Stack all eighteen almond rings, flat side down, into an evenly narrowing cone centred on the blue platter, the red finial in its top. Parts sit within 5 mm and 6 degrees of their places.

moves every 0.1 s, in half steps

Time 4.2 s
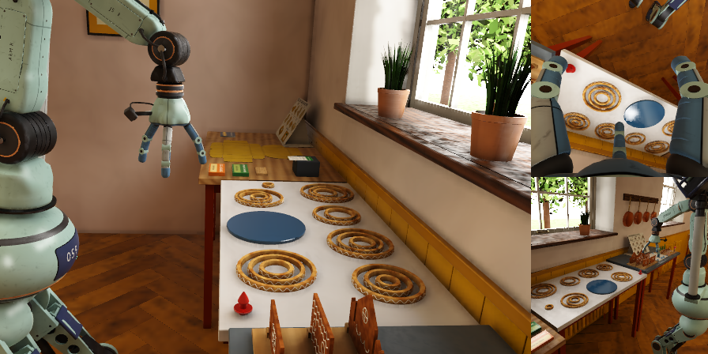C516 R452564495501600500492500600142t500418647i571541647m429541647e374463507

hold
B501501500
B505504500
B511509500
B517514500
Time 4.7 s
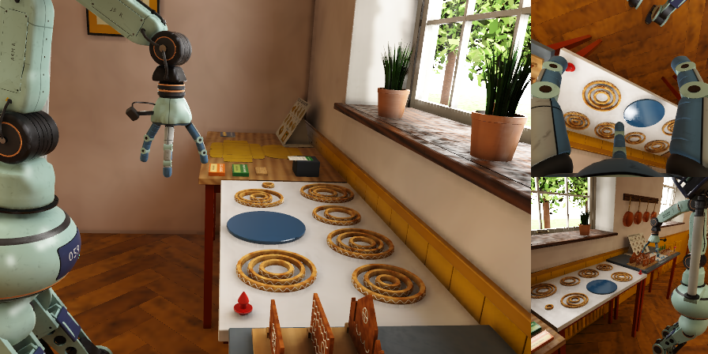C516 R453564497501600500492500600142t500418647i571541647m429541647e376463509

B522519501
B526522501
B530525501
B534529501
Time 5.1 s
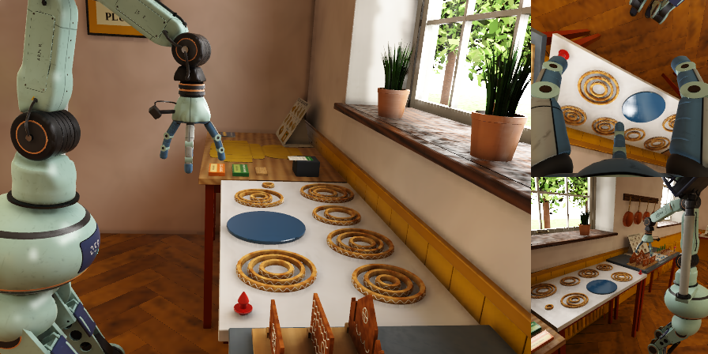C516 R464564507501600500492500600142t500418647i571541647m429541647e386463519

B536531501
B539533501
B542535501
B544537501
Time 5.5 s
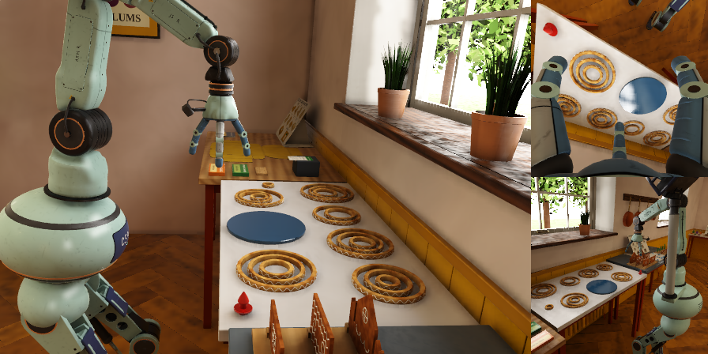C516 R480564523501600500491500600142t500418647i571541647m429541647e402463535

B544538501
B544538501
B544537501
B543536501
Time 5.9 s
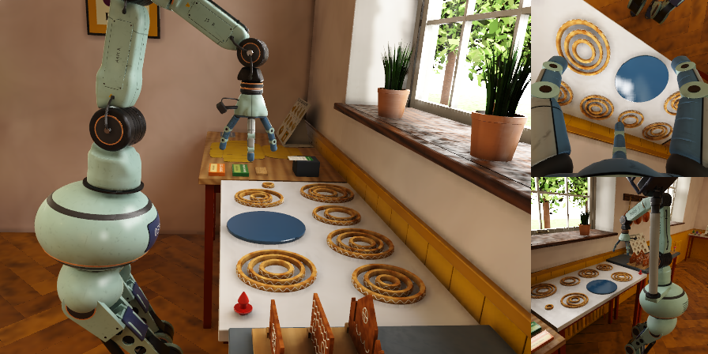C516 R498564542501600500491500600142t500418647i571541647m429541647e420463553

B540534501
B538532500
B535529500
B531527501
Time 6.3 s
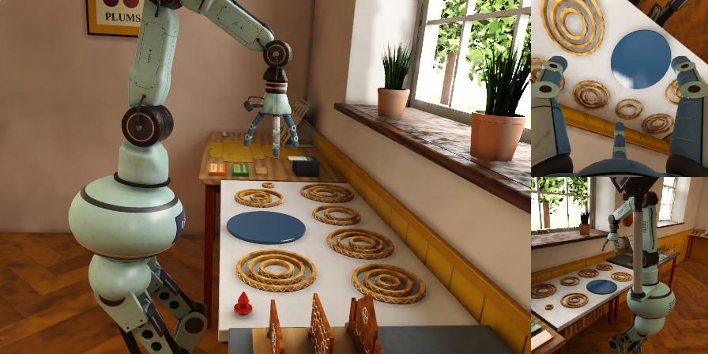C516 R514564558501600500491500600142t500418647i571541647m429541647e436463569

B528524501
B523520501
B518515500
B513511500
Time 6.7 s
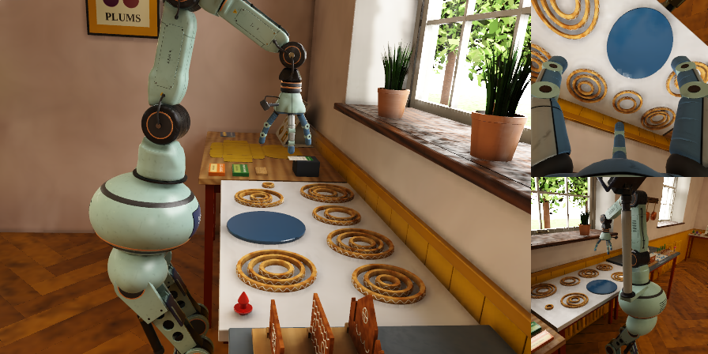C516 R523564568501600500491500600142t500418647i571541647m429541647e445463579

B508506500
hold
hold
hold
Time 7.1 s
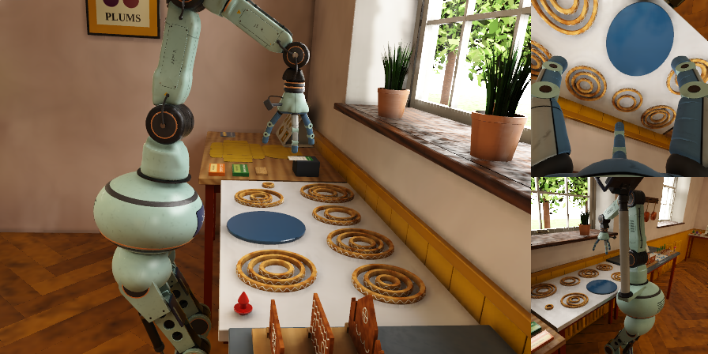C516 R525564570501600500491500600142t500418647i571541647m429541647e447463580

hold
hold
hold
Rt500494497i505503497m495503497
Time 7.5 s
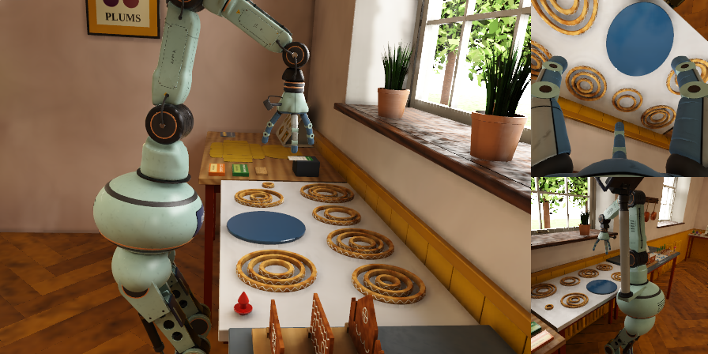C516 R525564570501600500491500600142t500418647i571541647m429541647e447463580

Rt500485491i514508492m487508492
Rt500477485i520512486m480512486
Rt500480484i519511485m480511485
hold
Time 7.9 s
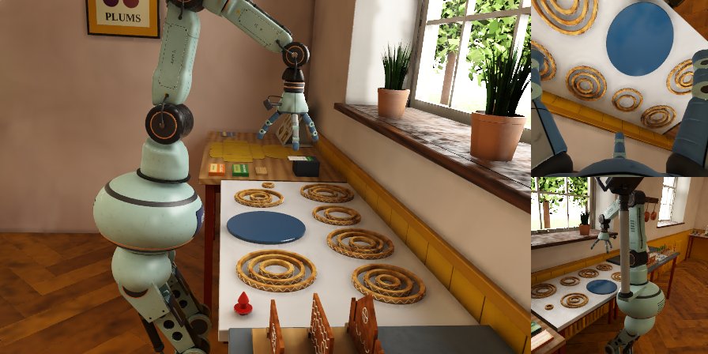C516 R525564570501600500491500600142t500396632i589552635m411552635e447463580

hold
hold
hold
R508508519500506500500t500507506i493496504m507496504
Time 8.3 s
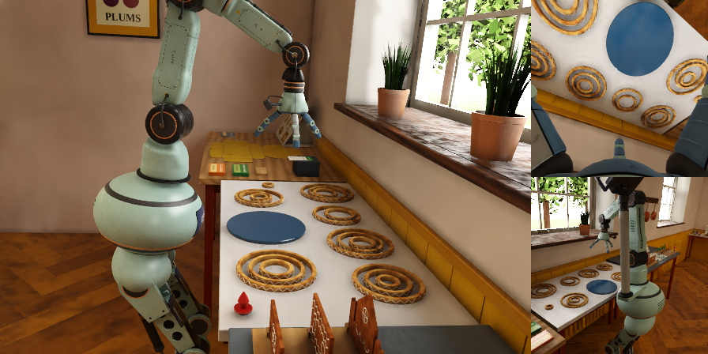C516 R525564570501600500491500600142t500392627i594555629m405554629e447463580

R519518540500512500500t500512511i489494508m511494508
R529526561500516500500t500512510i489494509m510495507
R535532577500516500500t500513509i490494508m510495507
R540536586500514500500t500507504i494496505m507496505
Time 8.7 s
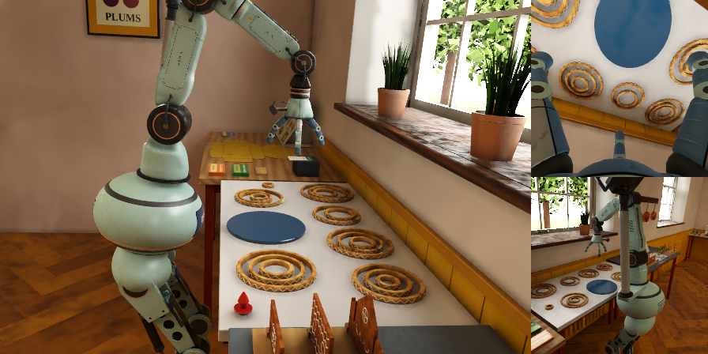C516 R532571585500600499503501600142t500407640i581547640m418548639e454465581

R542540590500514500500t500505503i495497504m506497504
R542540590502516500500t500501500i495497503m503498502
R544540594502516498500t500508503i486492506m512493505
R542540592502514498500t500499500i496497502m503498502
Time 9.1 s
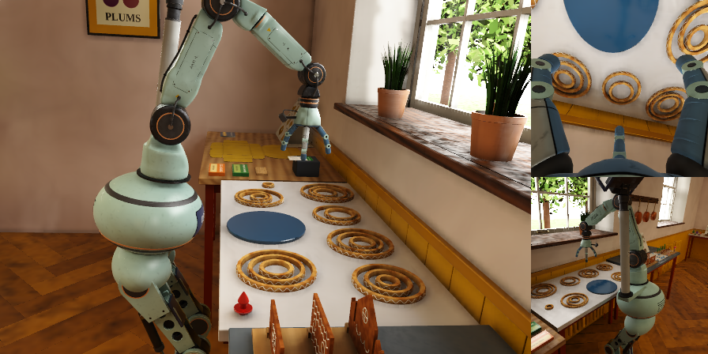C516 R541579605500600499514501599142t500413643i572541645m427543643e468469586

R542540590502514498500t500505502i490494504m509495504
R544540592502516498500t500497499i507504497m495503498
R544540594502516500500
R542540592502514500500m494503498
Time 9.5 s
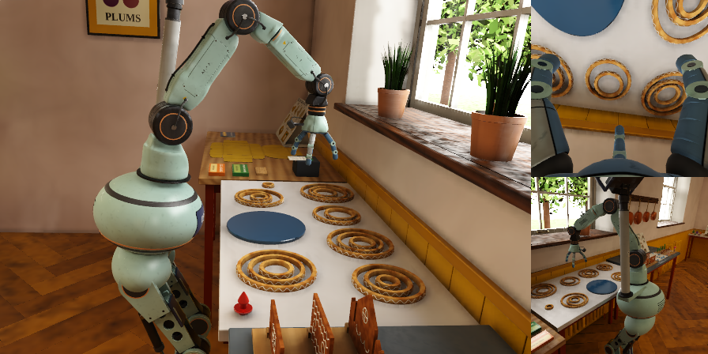C516 R550588625499600499526501597142t500411642i576544643m424544643e482477595

R542538590500514498500t500499500
R542538590500516498500
R544540592502516498500
R544542592502516498500
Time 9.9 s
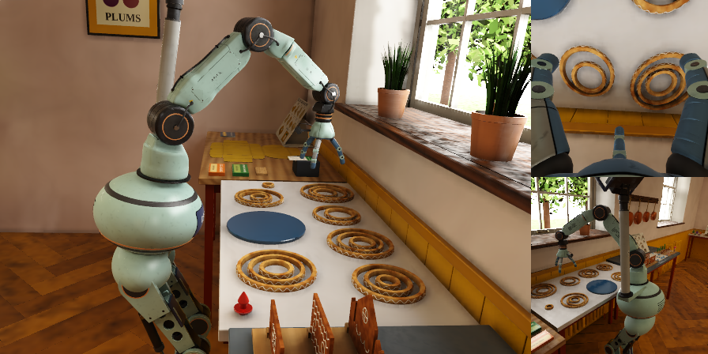C516 R559596645500600499537501593142t500410642i578544642m422545642e493489607

R544540592502516498500
R544540592502514498500
R544542592502514500500
R544544590502514500500
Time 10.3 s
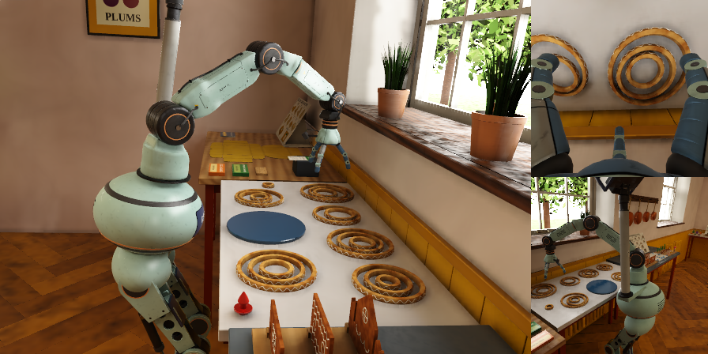C516 R567604663499600499546501589142t500410642i578544642m422545642e502506619

R542546588502516498500
R535560575502516498500
R529572561500514498500
R519570536500514498500
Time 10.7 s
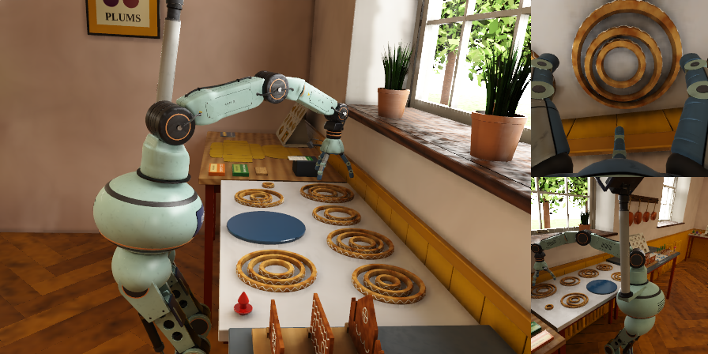C516 R575619681499600499557501582142t500410642i578545642m422545642e508530630

R509558515502514498500
R504532504502510498500
R502510500
hold
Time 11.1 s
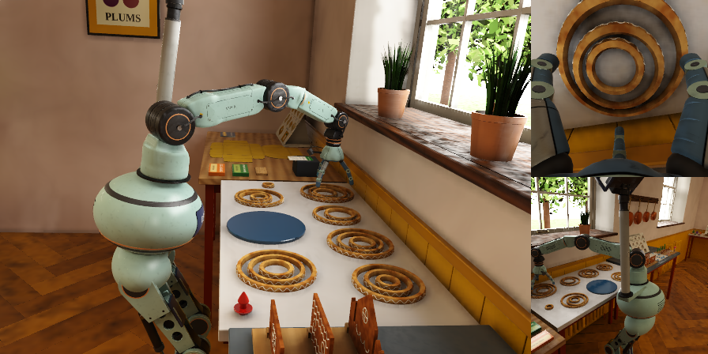C516 R576625682500600500562500579142t500410642i578545642m422545642e509537632

hold
R500516502
R498536502
R498544502
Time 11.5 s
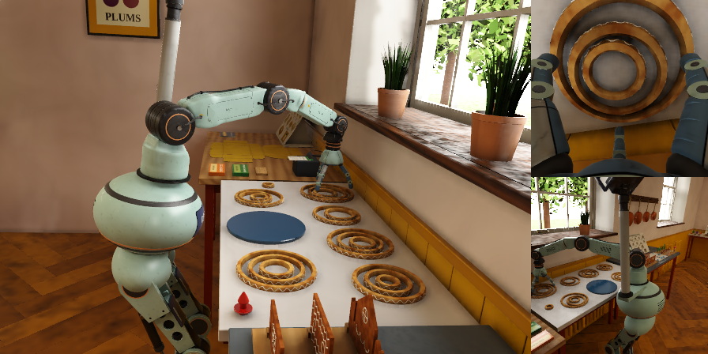C516 R575630682500600500561500579142t500410642i578545642m422545642e509539632

R498540502
R498532502
R498524500
R500520500
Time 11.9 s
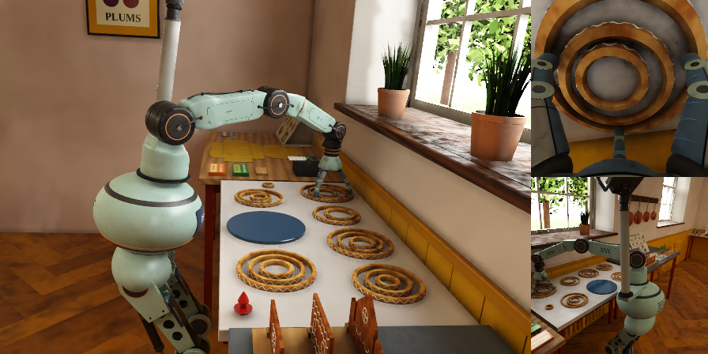C516 R575635682501600500561499579142t500410642i578545642m420546641e510543633

R500524498m502499501
R500522498m504499502
Rm506498503
R500518496
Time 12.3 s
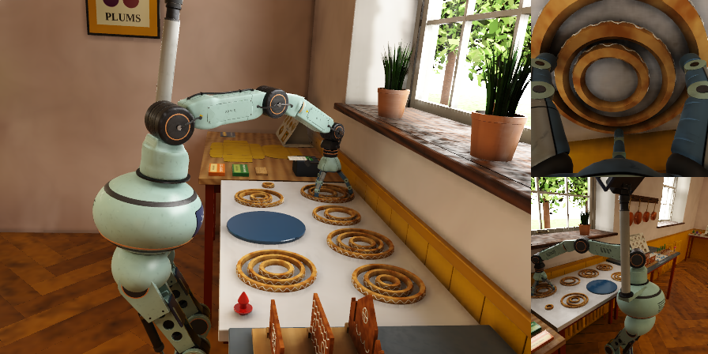C516 R575636683503600499562498579142t500409642i577544643m419546640e509543634

Rt500502501m507498504
R500516496m508498504
R500508496
R500500496t500502501m509497504
R498492498t500502501m509497504
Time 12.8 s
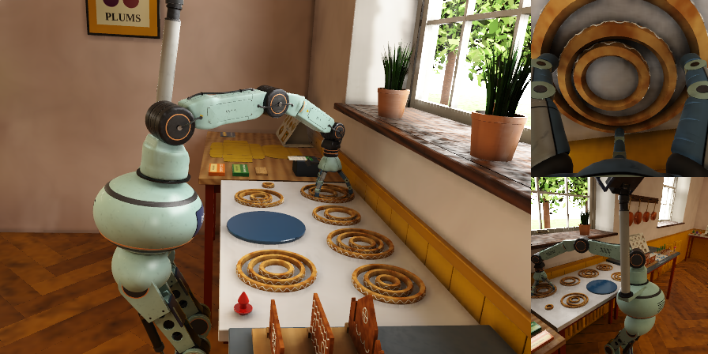C516 R576635682503600500562499579142t500411642i577544642m421546641e509542633

R496490498m509496504
R494500497t500499500m506497503
R496512498t500499500m498500500
R498518500m497501499
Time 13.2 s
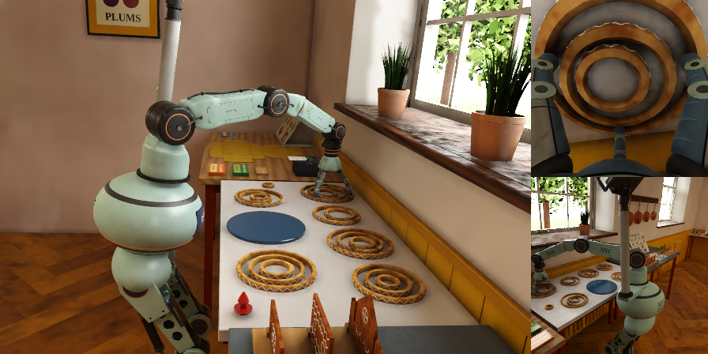C516 R575636682501600500561500579142t500411643i578544642m424545643e510542633

R498520500m498500500
R498514500t500500499m499499500
hold
hold
Rt500499500
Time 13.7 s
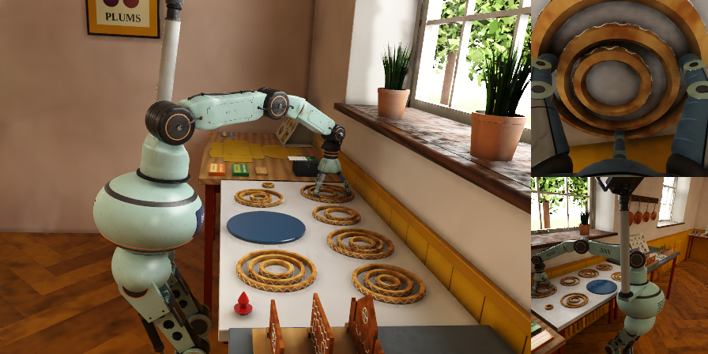C516 R575637682501600500561500579142t500411642i576544643m422545642e510544633

Rt500494497i506503496m494504496
Rt500491494i513507491m489507492
Rt500487491i514508490m487508490
Rt500484489
Rt500482488
Rt500482489
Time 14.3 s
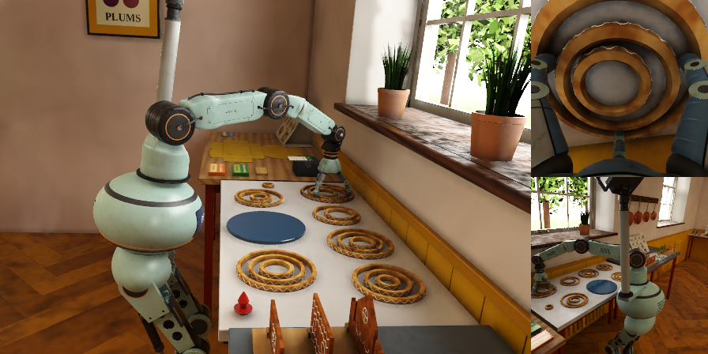C516 R575637682501600501561499579142t500410640i577544643m422545642e510543633

Rt500483491i513509491
hold
hold
hold
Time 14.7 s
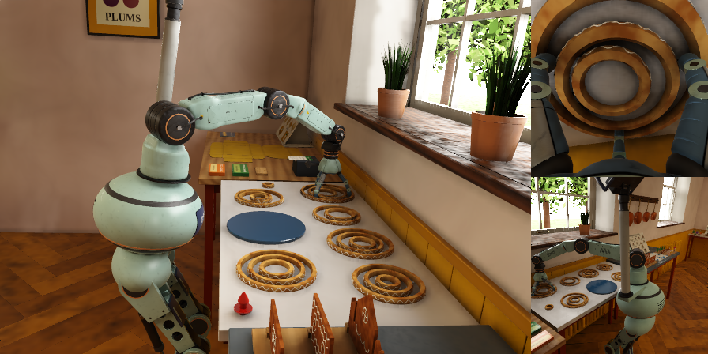C516 R575637682501600501561499579142t500410641i577543643m422544642e510544633

R498494498
R498484498
R500474500
R500472500
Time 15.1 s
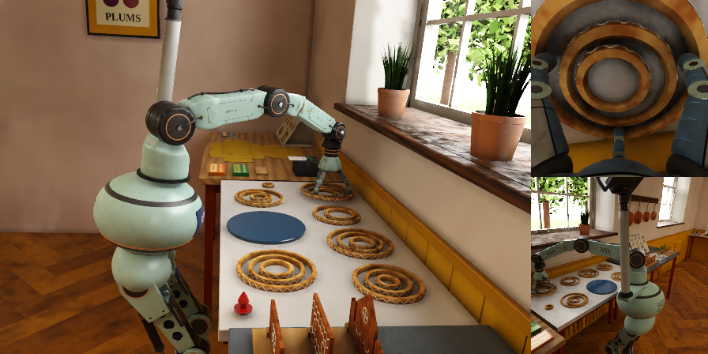C516 R575635682500600500561500579142t500409641i576542643m422543642e510542633

R500480500
hold
hold
hold
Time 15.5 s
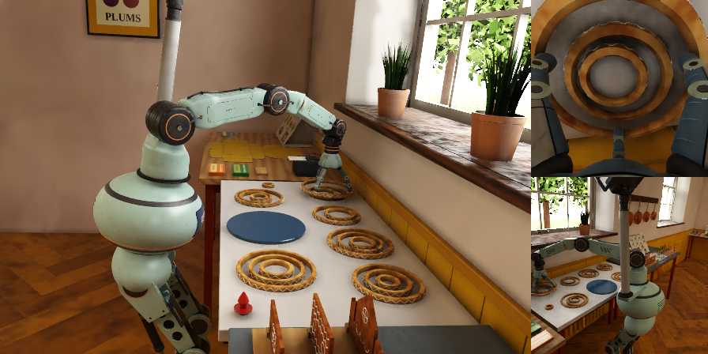C516 R575632682500600500561500579142t500409641i576542643m422543642e509540633

R496480496
R491460487
R475458462500498500500
R458470434500494500500
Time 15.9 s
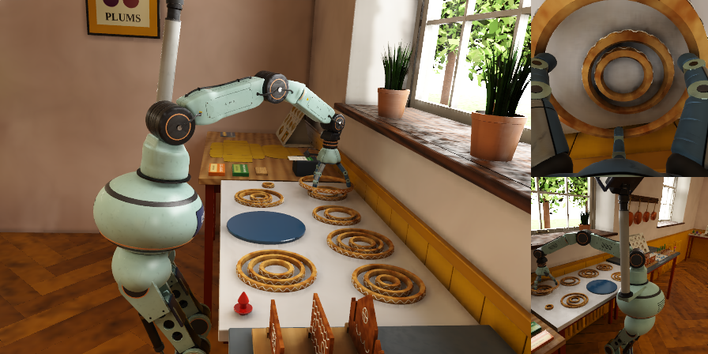C516 R571626676500600500560500580142t500409641i576542643m422543642e508530630

R445478417500494500500
R442488410500494502500
R440492406500494502500
R440494406498494502500
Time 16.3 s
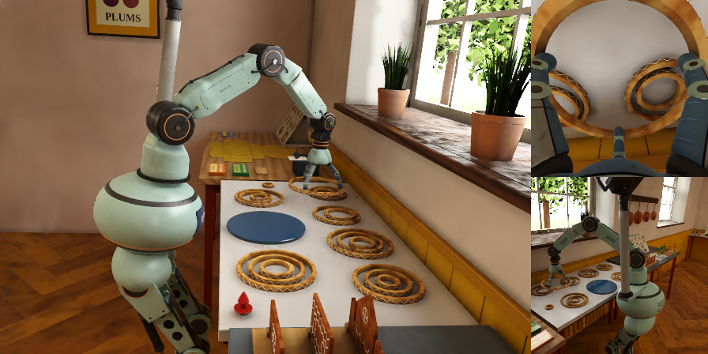C516 R559623657501600501557499582142t500409641i576542643m422543642e503507620

R440494408498492502500
R440492408498492502500
R440492408500494502500
R440494406500494502500
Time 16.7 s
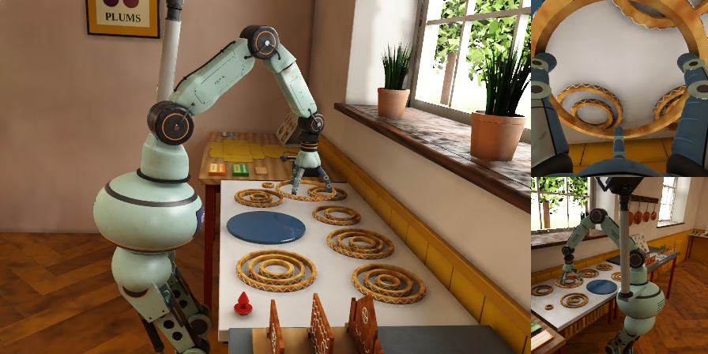C516 R546622636501600501552499585142t500409640i576542643m422543642e497494609

R442494408498494502500
R442492410498494502500
R442492410498494502500
R440494408500494500500
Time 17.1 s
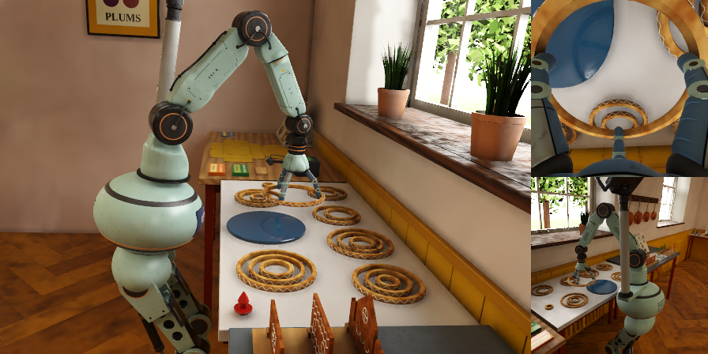C516 R533620616500600501548499588142t500409640i576542643m422543642e491485599

R440494410500494500500
R442494410498494502500
R442496410498494502500
R444500411498494502500
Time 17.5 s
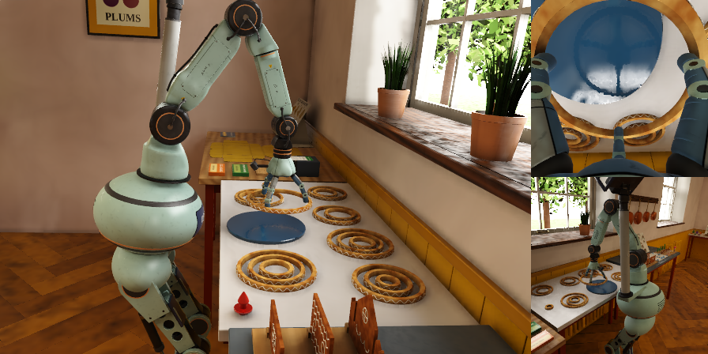C516 R520619596500600501543499590142t500409640i576542643m422543642e485478589

R447512419498496500500
R454526430500498500500
R472538455
R490542481498500502500
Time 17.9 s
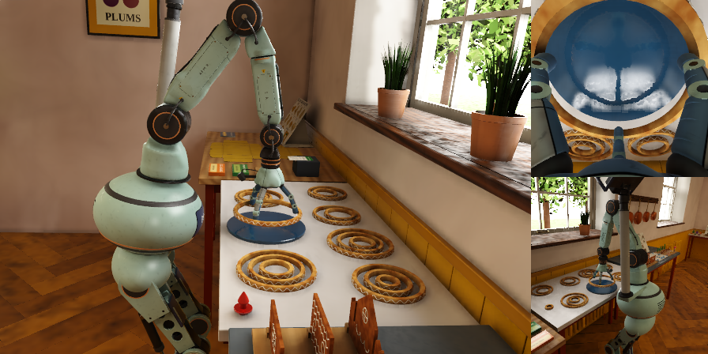C516 R512626584500600501542499591142t500409640i576542643m422543642e487479582

R498526496
R500508500
hold
hold
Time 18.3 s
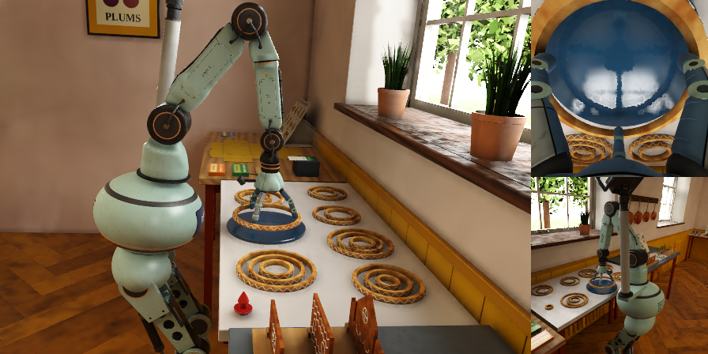C516 R512628583500600500542500591142t500409640i576542643m422543642e490481583

R500514502
R500528504
R500532502
R498526500
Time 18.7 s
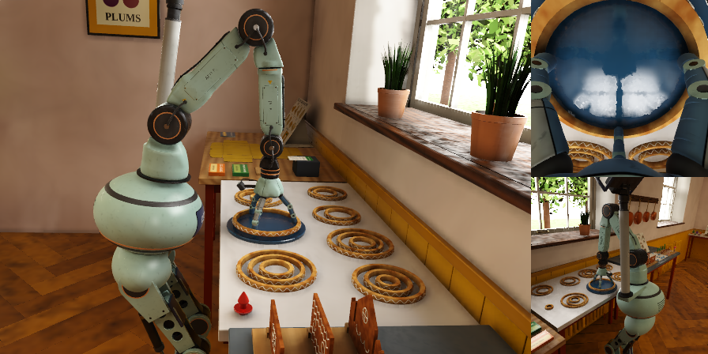C516 R512634584500600500542500591142t500409640i576542643m422543642e495485583

R498514500
hold
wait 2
R500498500t500505504i497500502m503500502
R500494500
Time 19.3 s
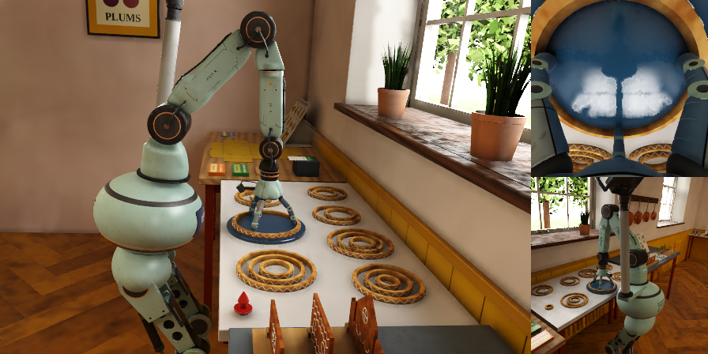C516 R512635584500600500542500591142t500409641i576543643m422544642e496486583

R500486500t500506503
R500480498t500504502m504498502
R500466498t500508503i489494505m510494505
R501454492t500501501i499500501m502499502
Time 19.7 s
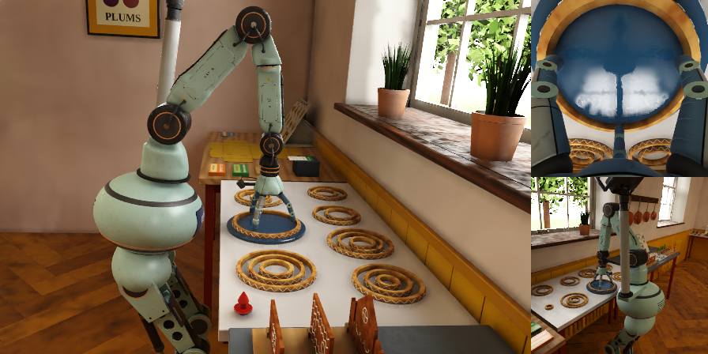C516 R512630584500600500542500591142t500416645i572541646m427542645e492483583

R503450464t500507503i491495504m510494505
R506456432t500497499i504502498m497502499
R508476406t500497499i504502498
R509494394500500500500
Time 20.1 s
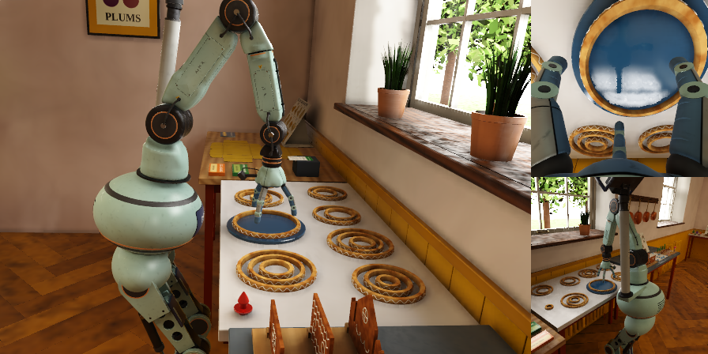C516 R513621571500600500542499591142t500417646i570541647m429541647e483477576

R512502391
R512504389
R510504388
R512502389
